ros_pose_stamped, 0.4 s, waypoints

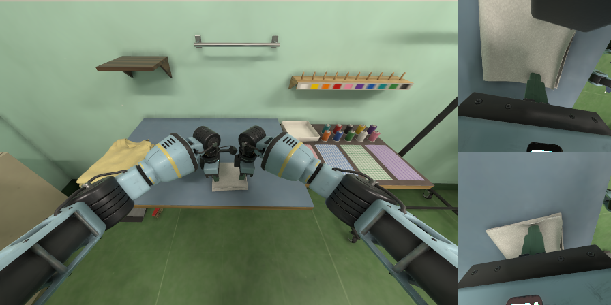R 592 -54 15, 1 10 -99, -100 -1 -1, 0. L 585 54 16, -1 -10 -100, -100 0 1, 0. Base. Head 0 43. Camera 189 0 533, 73 0 -68, 0 -100 0
right_pose: {position: {x: 0.5924, y: -0.0540, z: 0.0152}, orientation: {x: -0.709, y: 0.703, z: 0.034, w: 0.040}}
right_gripper: {position: 0.0000}
left_pose: {position: {x: 0.5850, y: 0.0541, z: 0.0157}, orientation: {x: 0.707, y: -0.705, z: 0.030, w: 0.039}}
left_gripper: {position: 0.0000}
base: {forward: 0.0000, left: 0.0000, turn_left: 0.000}
head: {pan: 0.001, tilt: 0.751}

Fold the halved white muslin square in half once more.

right_pose: {position: {x: 0.5670, y: -0.0548, z: 0.0142}, orientation: {x: -0.709, y: 0.703, z: 0.035, w: 0.039}}
left_pose: {position: {x: 0.5607, y: 0.0544, z: 0.0126}, orientation: {x: 0.708, y: -0.705, z: 0.026, w: 0.035}}
base: {forward: 0.0004, left: 0.0000, turn_left: 0.000}
head: {pan: 0.013, tilt: 0.756}
